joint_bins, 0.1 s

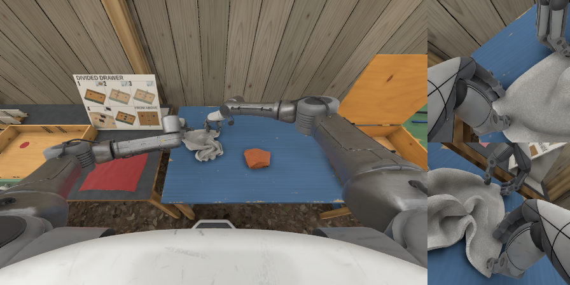R joints 67 27 -86 72 98 -34 -32, 683 5 18, 0 1 -100, 20 98 1, 35, tips 14 25 134, 25 76 135, 7 76 135, -11 76 131. L joints 43 43 -72 99 17 -65 81, 654 176 19, 0 0 -100, -100 -5 0, 34, tips 14 -25 134, 25 -75 136, 6 -76 135, -11 -76 131. Torso joints 799. Base. Head 0 55. Camera 126 1 687, 57 0 -82, 0 -100 0

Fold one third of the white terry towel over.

128 127 129 127 129 127 127 39 128 128 128 128 128 128 128 128 128 128 127 128 128 128 128 128 128 128 128 59 128 128 128 128 129 128 128 129 128 128 129 128 128 128 128 128 128 128
